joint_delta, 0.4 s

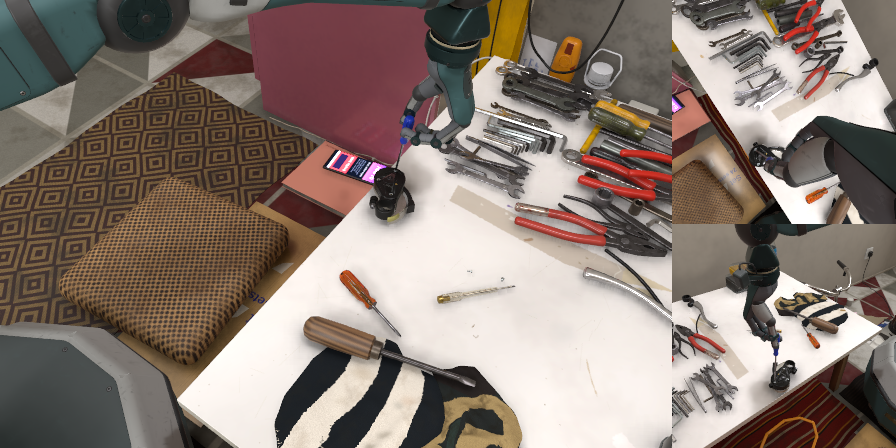R joints 27 72 35 78 48, 656 -270 541, -21 61 -76, 16 -75 -64, 0, tips 28 42 123, 18 60 107, 4 48 120. Torso joints 286. Camera 80 -556 1086, 53 37 -76, 58 -82 0

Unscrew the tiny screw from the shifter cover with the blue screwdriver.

R499500501483423500t493503499i500500500m500499499
